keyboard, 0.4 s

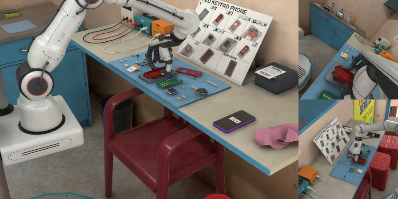R 24 767 1592, -9 99 -6, -57 0 82, 29, tips 23 32 155, 24 101 157, 9 63 91, -14 60 80, -31 59 73. Base. Camera 791, -1 49 87, 100 2 0

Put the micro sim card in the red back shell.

> r4 middle 0 0 9 ring 0 -1 8 little 1 -4 8
